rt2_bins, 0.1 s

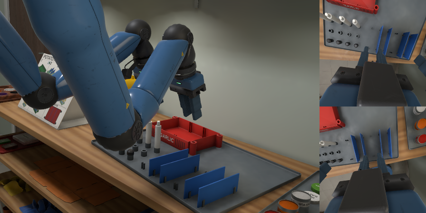R 604 -83 242, 34 -4 -94, -11 -99 0, 27. L 622 83 243, 34 -4 -94, -11 -99 0, 27. Base. Camera -170 -671 527, 71 65 -27, 69 -72 6

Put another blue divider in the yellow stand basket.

0 128 128 128 128 128 128 182 128 128 128 128 128 128 182 125 120 128
